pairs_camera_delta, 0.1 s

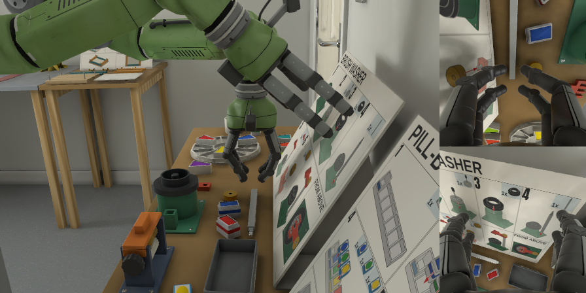R 130 -60 618, 73 59 35, 18 33 -93, 126, tips 18 -74 147, 18 74 147, -18 74 147, -18 -74 147. L 65 48 847, 5 94 34, -99 0 13, 19, tips 18 18 147, 18 -17 147, -18 -17 147, -18 17 147. Base. Camera 1197, -5 -94 -34

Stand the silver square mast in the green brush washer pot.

R: position x=+0 y=+0 z=+0 thumb thumb_x=+0 thumb_y=+0 thumb_z=+0 index index_x=+0 index_y=+0 index_z=+0 middle middle_x=+0 middle_y=+0 middle_z=+0 ring ring_x=+0 ring_y=+0 ring_z=+0 | L: position x=+2 y=+25 z=+10 rotation rx=-0.1 ry=+0.2 rz=-0.6 grip=+1 thumb thumb_x=+0 thumb_y=+0 thumb_z=+0 index index_x=+0 index_y=-1 index_z=+0 middle middle_x=+0 middle_y=-1 middle_z=+0 ring ring_x=+0 ring_y=+1 ring_z=+0 | base forward=+0 left=+0 turn_left=+0.0
